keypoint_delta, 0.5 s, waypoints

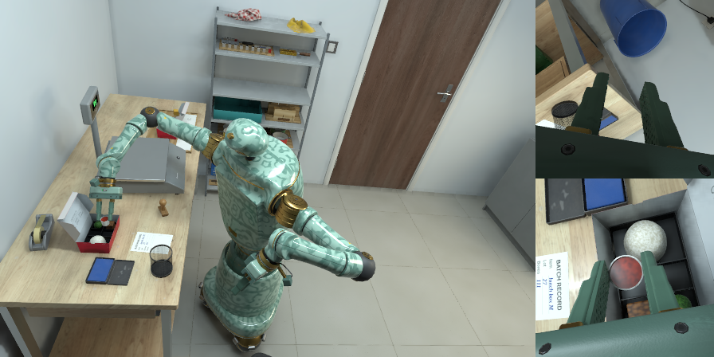R -488 1052 1009, 8 74 -66, -100 3 -8, 31. L 53 924 652, -52 83 -19, -49 -47 -74, 31. Base. Camera 1157, 9 60 79, 99 -15 0

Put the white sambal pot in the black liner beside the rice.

R499547501497501501506501502 L500500500 B500500500
